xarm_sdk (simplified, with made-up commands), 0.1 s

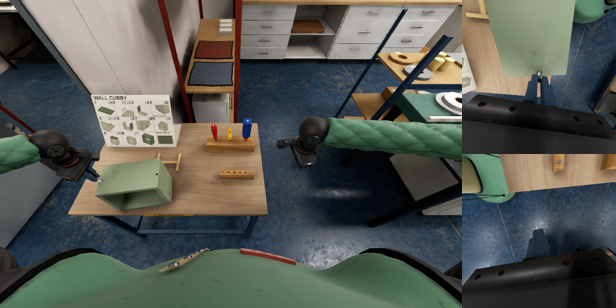R 508 -256 243, 0 0 -100, 99 14 0, 0. L 460 539 236, 0 0 -100, -99 13 0, 8. Base. Head 0 54. Camera 132 2 859, 58 0 -82, 0 -100 0
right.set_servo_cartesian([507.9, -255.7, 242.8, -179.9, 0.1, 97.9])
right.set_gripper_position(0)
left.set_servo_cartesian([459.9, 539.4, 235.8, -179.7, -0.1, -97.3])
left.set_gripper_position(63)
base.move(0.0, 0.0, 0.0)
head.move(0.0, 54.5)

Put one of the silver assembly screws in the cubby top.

right.set_servo_cartesian([507.7, -255.8, 242.9, -179.8, 0.1, 97.9])
right.set_gripper_position(3)
left.set_servo_cartesian([460.9, 539.2, 233.2, -179.9, 0.3, -119.3])
left.set_gripper_position(0)
base.move(0.0, -0.2, 0.0)
